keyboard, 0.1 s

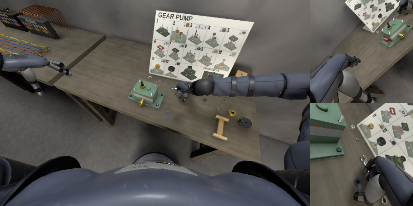R 153 533 377, 0 100 0, -32 0 95, 15, tips 17 26 107, 17 69 108, 6 43 74, -10 40 66, -22 39 60. L -391 319 290, 0 100 0, -52 0 -86, 96, tips 15 12 123, 21 -106 124, 4 -106 125, -13 -107 122, -28 -104 102. Base. Head 1 58. Camera 1412, 0 85 52, 100 0 0

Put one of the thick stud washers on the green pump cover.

R> f2
